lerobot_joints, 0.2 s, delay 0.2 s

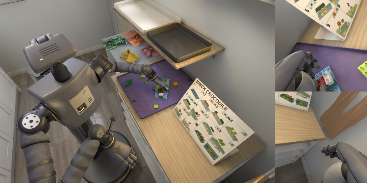R joints 64 36 -72 136 -141 101 -103, 420 -75 172, 0 0 -100, 99 15 0, 96, tips 15 -12 123, 21 106 124, 4 106 125, -13 107 122, -28 104 102. L joints -36 39 39 127 41 -70 18, 341 479 66, 0 0 -100, -95 -31 0, 26, tips 16 -19 106, 17 -75 107, 6 -44 69, -10 -40 61, -22 -40 55. Torso joints 720. Base. Camera 676 -265 976, -40 54 -74, 85 53 -7
{"right_j1.pos": 64.2, "right_j2.pos": 36.1, "right_j3.pos": -71.7, "right_j4.pos": 135.9, "right_j5.pos": -140.7, "right_j6.pos": 100.8, "right_j7.pos": -103.1, "right_grip.pos": 100, "right_thumb_x.pos": 14.9, "right_thumb_y.pos": -12.0, "right_thumb_z.pos": 123.1, "right_index_x.pos": 21.1, "right_index_y.pos": 105.6, "right_index_z.pos": 124.2, "right_middle_x.pos": 3.9, "right_middle_y.pos": 106.3, "right_middle_z.pos": 125.3, "right_ring_x.pos": -12.5, "right_ring_y.pos": 106.7, "right_ring_z.pos": 121.6, "right_little_x.pos": -28.2, "right_little_y.pos": 104.4, "right_little_z.pos": 102.2, "left_j1.pos": -36.2, "left_j2.pos": 38.6, "left_j3.pos": 38.8, "left_j4.pos": 127.4, "left_j5.pos": 41.1, "left_j6.pos": -70.1, "left_j7.pos": 18.1, "left_grip.pos": 27, "left_thumb_x.pos": 16.2, "left_thumb_y.pos": -18.6, "left_thumb_z.pos": 106.2, "left_index_x.pos": 16.6, "left_index_y.pos": -75.5, "left_index_z.pos": 107.5, "left_middle_x.pos": 6.3, "left_middle_y.pos": -43.9, "left_middle_z.pos": 68.9, "left_ring_x.pos": -9.9, "left_ring_y.pos": -40.0, "left_ring_z.pos": 60.5, "left_little_x.pos": -22.1, "left_little_y.pos": -40.2, "left_little_z.pos": 54.7, "t1.pos": 720.1, "forward.pos": 0.0, "left.pos": 0.0, "turn_left.pos": 0.0}

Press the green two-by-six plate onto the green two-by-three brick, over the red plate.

{"right_j1.pos": 64.1, "right_j2.pos": 36.2, "right_j3.pos": -71.8, "right_j4.pos": 135.9, "right_j5.pos": -140.9, "right_j6.pos": 100.6, "right_j7.pos": -103.1, "right_grip.pos": 100, "right_thumb_x.pos": 14.9, "right_thumb_y.pos": -12.0, "right_thumb_z.pos": 123.1, "right_index_x.pos": 21.1, "right_index_y.pos": 105.6, "right_index_z.pos": 124.3, "right_middle_x.pos": 3.9, "right_middle_y.pos": 106.3, "right_middle_z.pos": 125.3, "right_ring_x.pos": -12.6, "right_ring_y.pos": 106.7, "right_ring_z.pos": 121.6, "right_little_x.pos": -28.2, "right_little_y.pos": 104.3, "right_little_z.pos": 102.2, "left_j1.pos": -49.9, "left_j2.pos": 27.9, "left_j3.pos": 55.6, "left_j4.pos": 134.7, "left_j5.pos": 53.5, "left_j6.pos": -68.9, "left_j7.pos": 4.3, "left_grip.pos": 26, "left_thumb_x.pos": 16.1, "left_thumb_y.pos": -18.9, "left_thumb_z.pos": 106.0, "left_index_x.pos": 16.6, "left_index_y.pos": -75.1, "left_index_z.pos": 107.4, "left_middle_x.pos": 6.3, "left_middle_y.pos": -43.7, "left_middle_z.pos": 73.9, "left_ring_x.pos": -10.1, "left_ring_y.pos": -40.4, "left_ring_z.pos": 63.8, "left_little_x.pos": -20.9, "left_little_y.pos": -39.0, "left_little_z.pos": 59.3, "t1.pos": 720.8, "forward.pos": 0.0, "left.pos": 0.1, "turn_left.pos": 0.0}
